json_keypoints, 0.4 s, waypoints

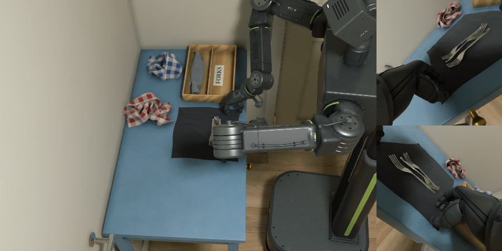R 416 -111 793, 3 1 -100, 99 12 3, 26, tips 13 20 105, 18 59 105, 3 59 105, -11 60 102, -24 61 92. L 397 91 794, 3 1 -100, -99 -11 -3, 27, tips 13 -19 105, 17 -59 105, 3 -59 105, -11 -60 102, -23 -61 92. Base. Camera 271 971 2154, 18 -58 -79, -98 -20 -8
{"right": {"points": [412.0, -111.6, 913.2, 392.7, -113.6, 792.5, 438.5, -108.1, 793.9], "thumb": [12.7, 20.0, 104.5], "index": [17.9, 58.8, 105.1], "middle": [3.4, 58.7, 104.8], "ring": [-10.6, 59.6, 102.2], "little": [-23.6, 61.4, 91.7]}, "left": {"points": [393.5, 90.4, 913.5, 373.8, 88.6, 792.8, 420.4, 94.0, 794.3], "thumb": [12.9, -19.4, 104.8], "index": [17.3, -58.9, 105.1], "middle": [3.4, -58.9, 104.9], "ring": [-10.6, -59.7, 102.4], "little": [-22.9, -60.8, 91.8]}, "base": [0.0, 0.0, 0.000]}

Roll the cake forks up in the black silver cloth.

{"right": {"points": [411.8, -111.4, 909.2, 392.4, -113.4, 788.5, 438.6, -107.9, 790.0], "thumb": [12.8, 19.7, 104.6], "index": [17.8, 58.9, 105.1], "middle": [3.3, 59.1, 104.8], "ring": [-10.6, 59.5, 102.2], "little": [-23.6, 61.3, 91.7]}, "left": {"points": [393.2, 90.5, 909.8, 373.6, 88.5, 789.1, 420.2, 93.9, 790.6], "thumb": [12.8, -18.8, 104.8], "index": [18.2, -59.3, 105.7], "middle": [3.4, -59.1, 104.9], "ring": [-10.6, -59.6, 102.4], "little": [-22.8, -61.2, 91.8]}}
